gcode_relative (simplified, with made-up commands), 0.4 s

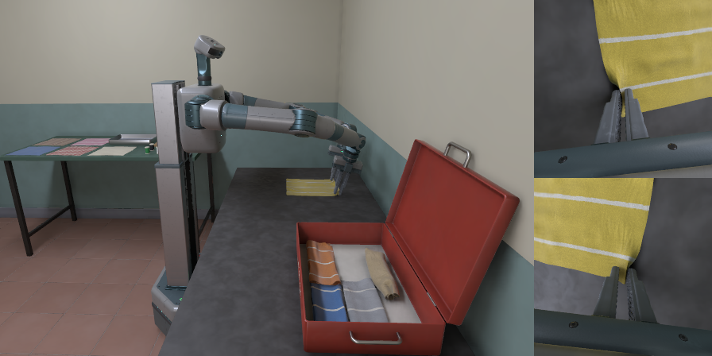R 679 -88 20, -24 9 -97, 97 0 -24, 14. L 681 106 20, -25 -8 -97, -97 1 25, 7. Base. Camera 433 -1718 625, -5 95 -31, 100 5 -1

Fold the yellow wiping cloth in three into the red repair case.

T1 G91 G1 X7.8 Y-0.3 Z-1.4 A-0.2 B-1.3 C0.0 S13.5
T2 G91 G1 X7.7 Y1.4 Z-0.4 A0.2 B-1.6 C-0.1 S13.5
